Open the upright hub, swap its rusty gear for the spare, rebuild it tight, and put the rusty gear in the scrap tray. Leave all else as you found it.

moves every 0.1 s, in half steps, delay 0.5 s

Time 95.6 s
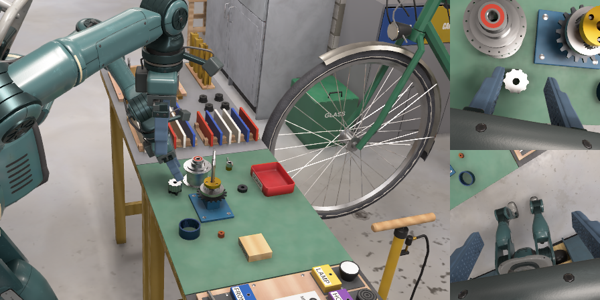C531 R477625465500600500503500400110e430584409 L481710564542590509521500402050e417639617

L501512501
L501526501
L499534501
L499536501
L500534500e514502495
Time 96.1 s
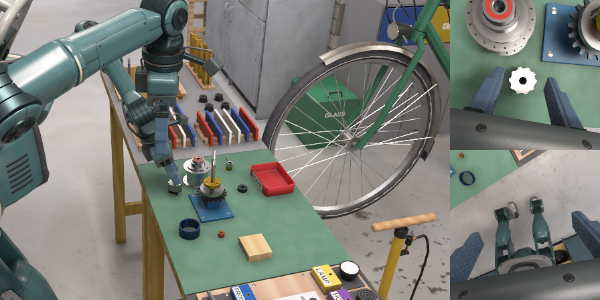C531 R477625465500600500503500400110e430584409 L480713565542590509521500402050e415641618

Re500498500 L500530500e513502493
L499518499
hold
hold
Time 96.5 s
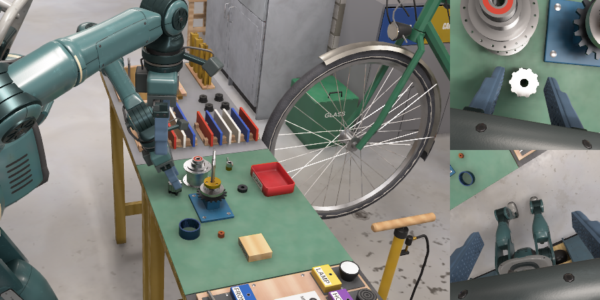C531 R478625465500600500503500400110e430584409 L481718565542590509521500402050e416642617

L500500500500500500474
hold
hold
hold
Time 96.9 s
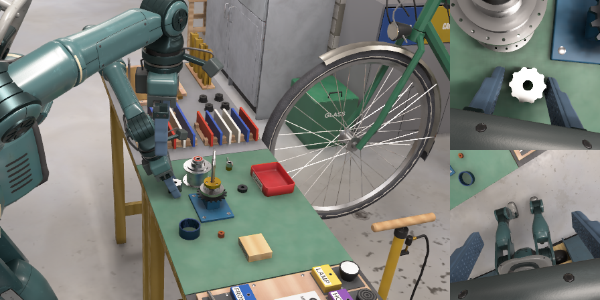C531 R478625465500600500503500400110e430584409 L480724565542590509521500402050e419644617

hold
hold
hold
hold
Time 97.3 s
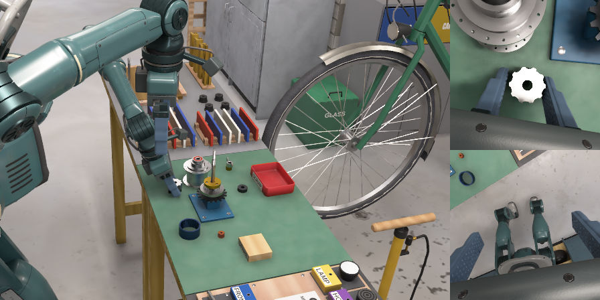C531 R478625465500600500503500400110e430584409 L481724565542590509521500402037e419644617

L500486500
L500468500
L501442499
L501420501
L501404501
L503396500
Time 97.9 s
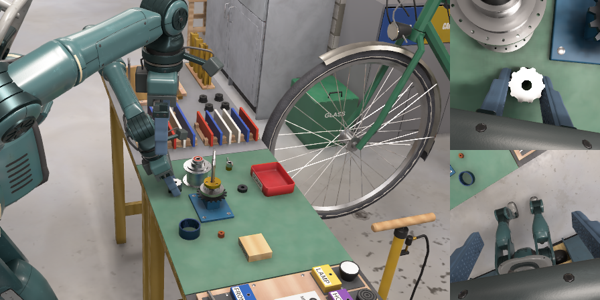C531 R478625465500600500503500400110e430584409 L480724565542590509521500402035e419644617

L506392497e489466500
L513394493e502460493
L530400482e524456482
L546414470e544454471
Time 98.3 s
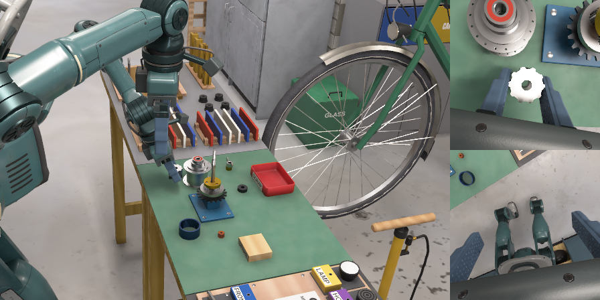C531 R478625465500600500503500400110e430584409 L480710565542590509521500402035e415641618

L566438459e565456458
L577460451e573458446
L577482451
L566498459
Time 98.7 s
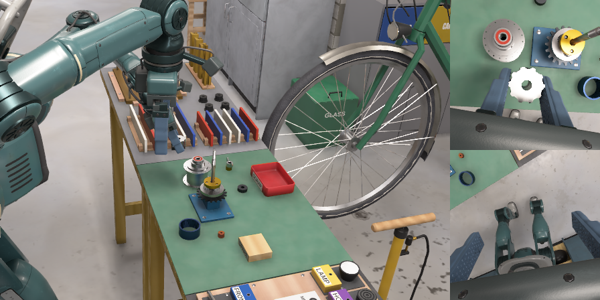C531 R477625465500600500503500400110e430583409 L482686564542591508521500402035e412634618

L542516474
L519524488
L506518497
hold
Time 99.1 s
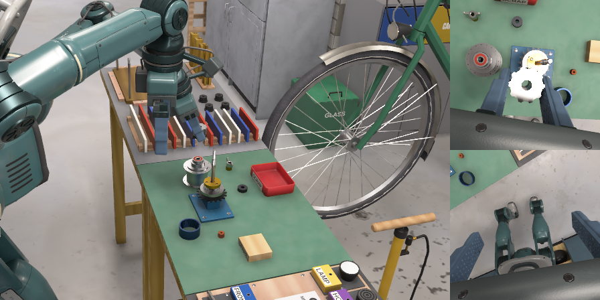C531 R478625465500600500503500400110e430583409 L497674554541591508521500402035e425624609

hold
hold
hold
L497508500
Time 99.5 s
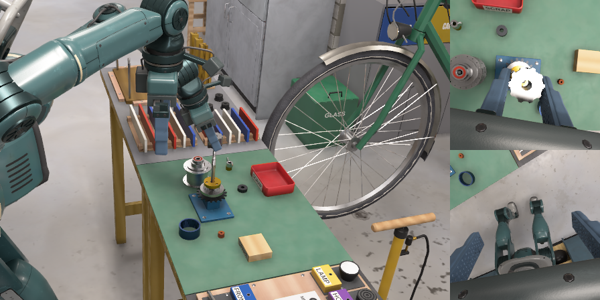C531 R478625465500600500503500400110e430584409 L505677549541591508521500402035e434623602

L497518500
L499524501
L500528500
L500534500
L500544500
L500556500
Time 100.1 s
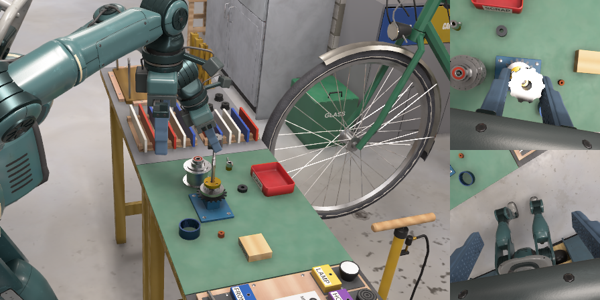C531 R478625465500600500503500400110e430584409 L505678549542591508521499402035e434624603

L500566500
L500560500e510518496
L500546500
L500530500
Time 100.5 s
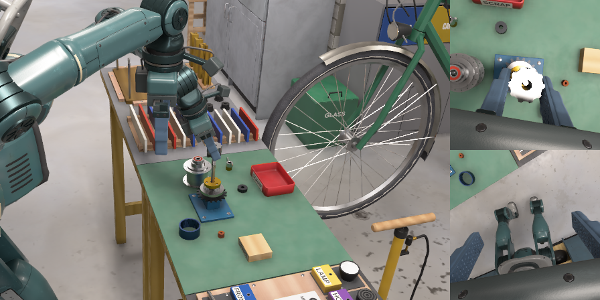C531 R478625465500600500503500400110e430584409 L505685550541591508521500402035e435626603

L497520500
L500510500
hold
hold
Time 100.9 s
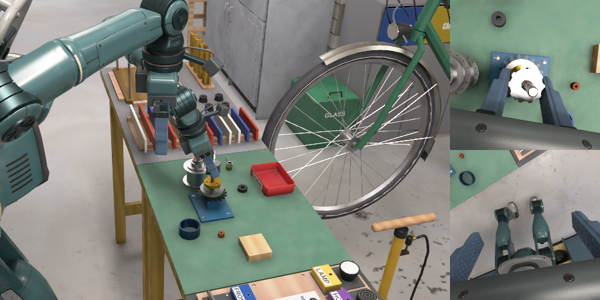C531 R478625465500600500503500400110e430584409 L505698550541591508521500402035e437631602

hold
L500502500500500500515
hold
hold
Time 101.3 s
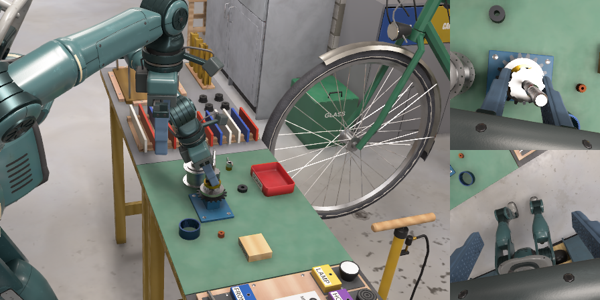C531 R478625465500600500503500400110e430584409 L505703550542590508521500402035e438633602

hold
L497494500
L493484498
L479476495
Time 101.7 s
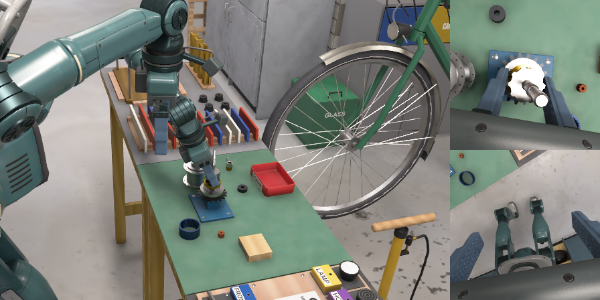C531 R477625465500600500503500400110e430584409 L505703550542590509521500402045e438633602

L459472492
L448476483
L447484471
L460504458501500501507e517488481
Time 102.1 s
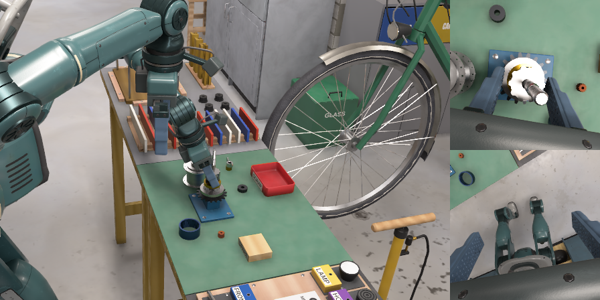C531 R478625465500600500503500400110e430584409 L504702550542590509521500402050e438633602

L481526443
L496540432500500500508
L500548425
L502548429499500501504
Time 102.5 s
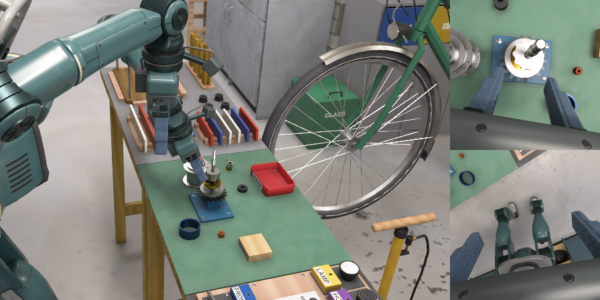C531 R477625465500600500503500400110e430584409 L495697547542590508521499402050e435631604

L501546441e544520444
L501540458e531516457
L499532479
L499522493
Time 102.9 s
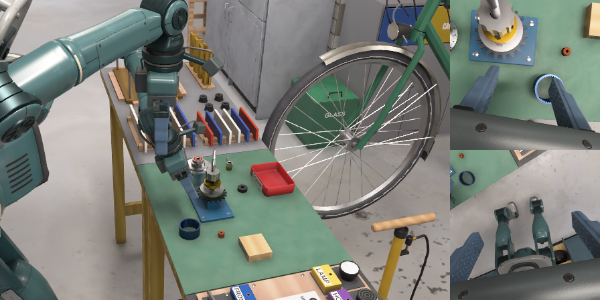C531 R478625465500600500503500400110e430584409 L492703533542590509521500402062e442631597

hold
hold
hold
L501508501
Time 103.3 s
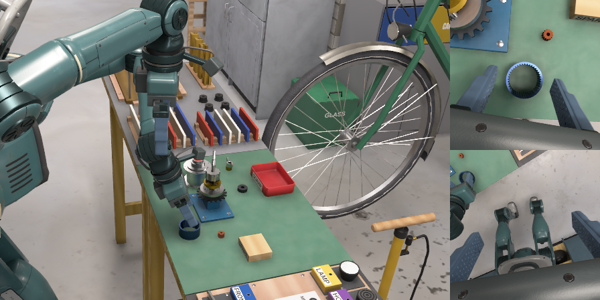C531 R478625465500600500503500400110e430583409 L492713522541591509521500402066e452635585

L501518501
L501526501
L501528501
L500526500
L500520500
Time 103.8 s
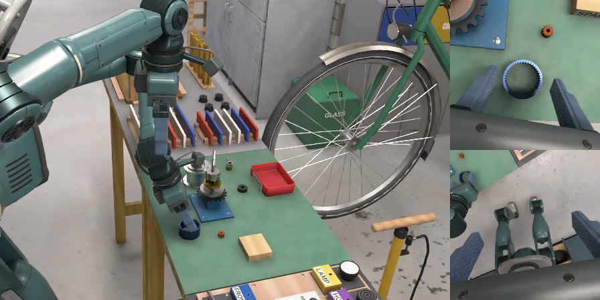C531 R478625465500600500503500400110e430584409 L492714522541591509521500402066e453637584

L500512500
hold
hold
L500500500500500500475
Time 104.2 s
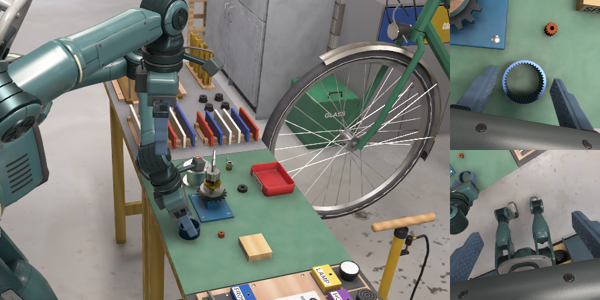C531 R478625465500600500503500400110e430584409 L492719522541591509521500402066e453640584

hold
hold
hold
hold
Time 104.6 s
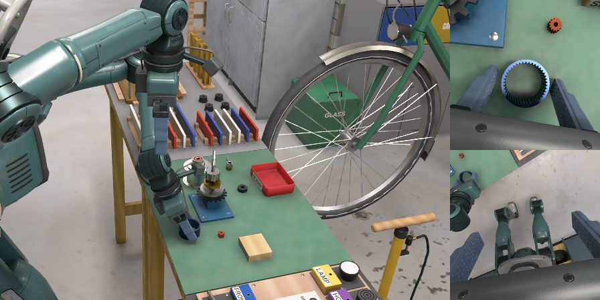C531 R478625465500600500503500400110e430584409 L492722522541591509521500402066e454642584

hold
hold
hold
L500484500
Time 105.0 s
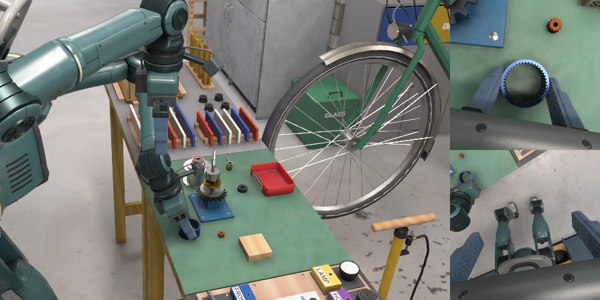C531 R478625465500600500503500400110e430584409 L492722522542591509521500402052e454642584

L500468500
L500444500e493464504
L500422500e489452508
L503404500e484446510
L503396500e481446509
L504394504501500499500e479448509
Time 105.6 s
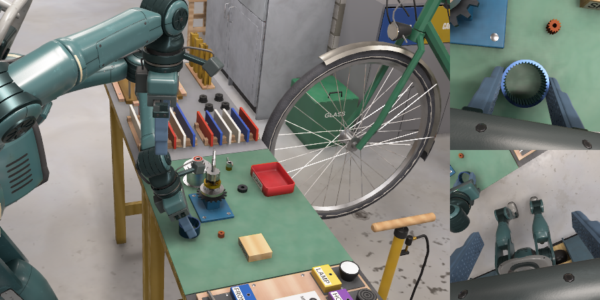C531 R478625465500600500503500400110e430584409 L492720522541591509521500402052e453641584

L505396511e474452514
L514402529e468460525
L524412549e462472536
L534436570e459490544
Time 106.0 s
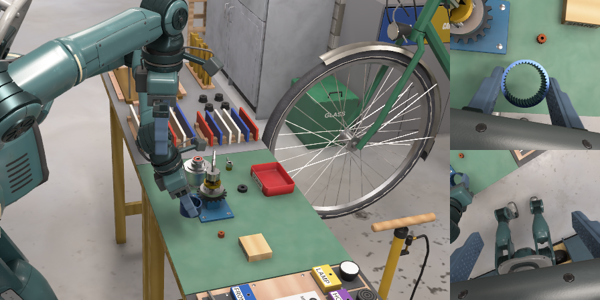C531 R478625465500600500503500400110e430583409 L492702522541591508521500402052e451632586

L539460584e459504547
L541480586e465512542
L534498576e474518533
L523526553e485520522
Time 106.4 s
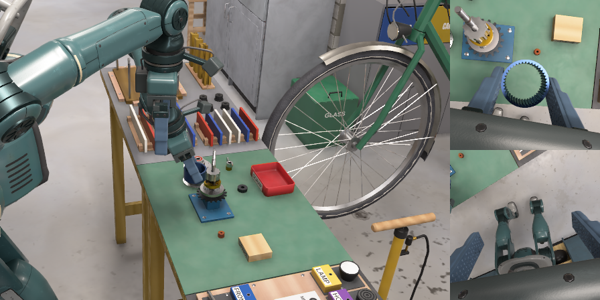C531 R477624465500600500503500400110e430584409 L494680526542590509520500402052e445621590

L514552529
L504570510
L500574503
L497560500
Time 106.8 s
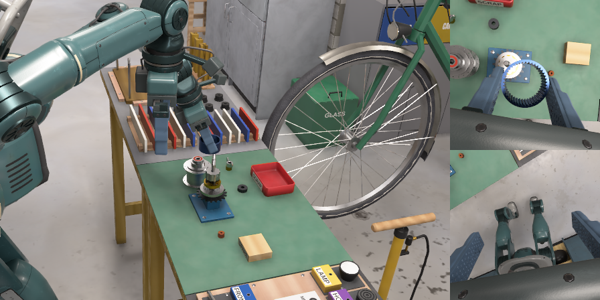C531 R478625465500600500503500400110e430584409 L502672544541591508520500402052e437621599

L499540499
L500518500
L500506500
hold
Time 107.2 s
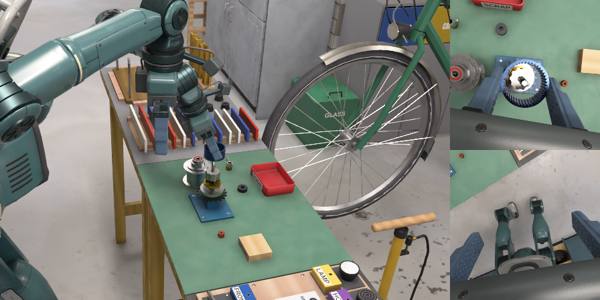C531 R478625465500600500503500400110e430583409 L505684550542591509521500402052e435627603

hold
L499508499
L499520499
L500534500
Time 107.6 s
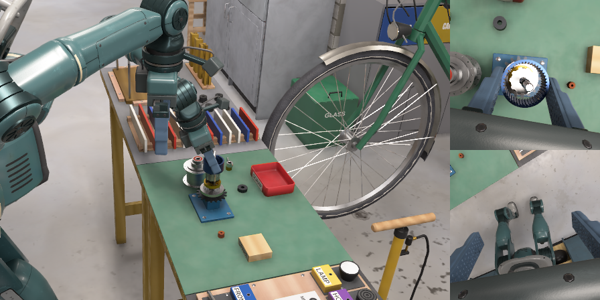C531 R478625465500600500503500400110e430583409 L505692550542590509521500402052e436631603

L500542500e506510497
L500544500
L500542500
L500534500
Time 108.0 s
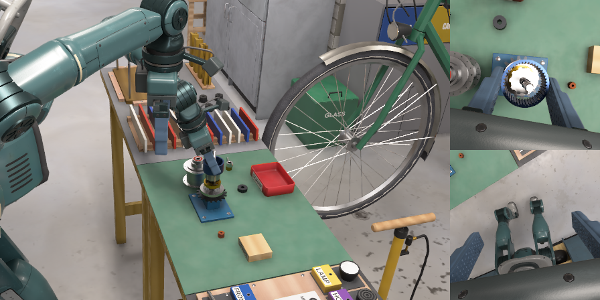C531 R478625465500600500503500400110e430583409 L505693550542590509521500402052e436631603

L500522500
L500510500
hold
hold
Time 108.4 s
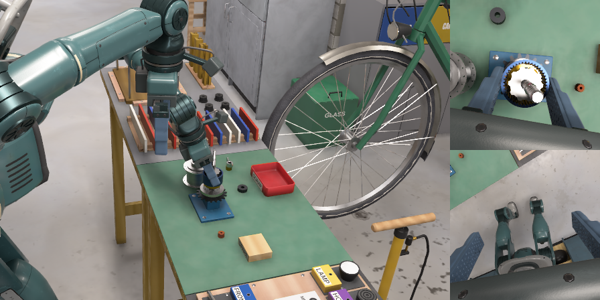C531 R478625465500600500503500400110e430584409 L505702550542590509521500402052e438634603

L500500500500500500515
hold
hold
hold
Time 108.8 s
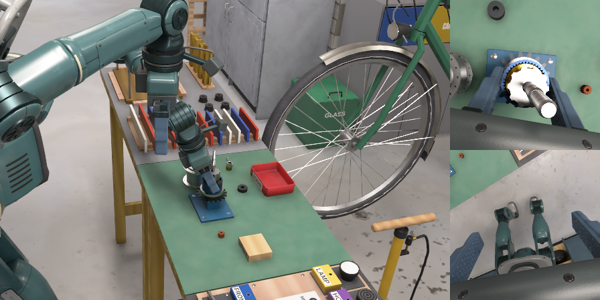C531 R478625465500600500503500400110e430583409 L505707550542590509521500402052e439636602

L499498499
L496488498
L487478498
L466472494
L448470489
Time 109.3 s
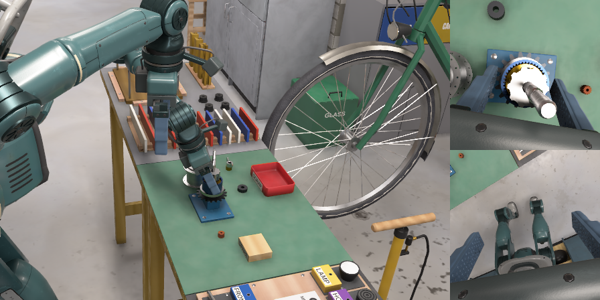C531 R478625465500600500503500400110e430583409 L505707550542590509521500402067e439636602

L445466489500500503500
L453462495498500507496e480478511
L474458522495498515500e471478516
L496460554495498524497
